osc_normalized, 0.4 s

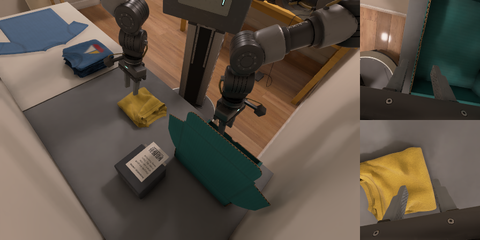R 478 -154 73, 16 -7 -98, -42 -91 0, 45. L 518 248 96, 7 16 -99, 91 -42 0, 41. Base. Camera 916 169 625, -56 -13 -82, -36 93 10

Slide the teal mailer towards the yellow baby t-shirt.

[0.000, -0.005, -0.048, 0.000, 0.000, 0.000, 0.18, -0.002, 0.004, -0.056, 0.000, 0.002, -0.011, 0.37, 0.000, 0.000, 0.000]
